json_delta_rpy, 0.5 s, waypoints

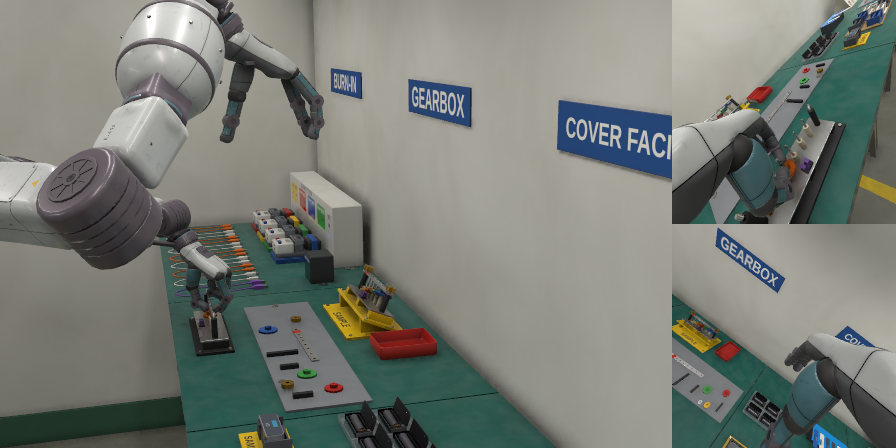R 630 -290 538, 0 0 -100, 100 0 0, 119, tips 21 -14 152, 30 130 154, 6 130 155. L 615 252 52, 1 -5 -100, -74 67 -4, 0, tips 25 -43 133, 27 -69 136, 9 -56 78. Base. Camera 266 -1655 691, 32 92 -22, 94 -34 -2

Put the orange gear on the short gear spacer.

{"right": {"position": {"x": -0.1, "y": -0.2, "z": -0.2}, "rotation": {"roll": -0.1, "pitch": 0.0, "yaw": 0.0}}, "left": {"position": {"x": -0.4, "y": 0.2, "z": 17.5}, "rotation": {"roll": -0.4, "pitch": 0.3, "yaw": 0.0}, "grip": 0.04, "thumb": {"thumb_x": -0.1, "thumb_y": 4.2, "thumb_z": 0.1}, "index": {"index_x": -0.6, "index_y": -5.8, "index_z": 0.1}, "middle": {"middle_x": 0.0, "middle_y": 0.5, "middle_z": 4.5}}, "base": {"forward": 0.0, "left": 0.1, "turn_left": 0.0}}
